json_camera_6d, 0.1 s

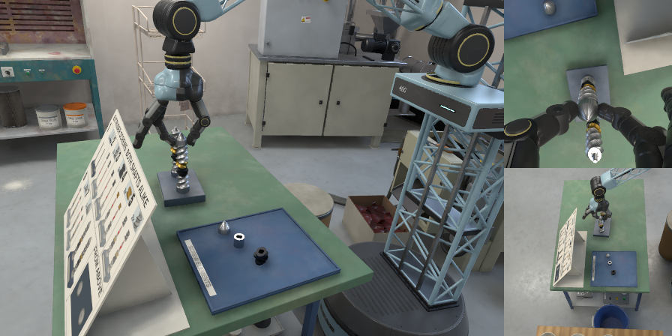R -180 -77 888, -6 89 45, -98 3 -17, 23, tips 0 -25 175, 30 104 172, 0 22 177, -30 104 172. Camera 532, 6 -89 -46
{"arm": {"position": [-0.180, -0.077, 0.888], "rotation": [0.165, 0.457, -0.874, -0.985, 0.026, -0.173], "gripper": 0.023, "thumb": [0.000, -0.025, 0.175], "index": [0.030, 0.104, 0.172], "middle": [0.000, 0.022, 0.177], "ring": [-0.030, 0.104, 0.172]}}

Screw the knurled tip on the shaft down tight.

{"arm": {"position": [-0.180, -0.078, 0.888], "rotation": [-0.112, 0.447, -0.887, -0.992, -0.095, 0.078], "gripper": 0.007, "thumb": [0.000, -0.008, 0.169], "index": [0.030, 0.098, 0.176], "middle": [0.000, -0.003, 0.167], "ring": [-0.030, 0.098, 0.176]}}
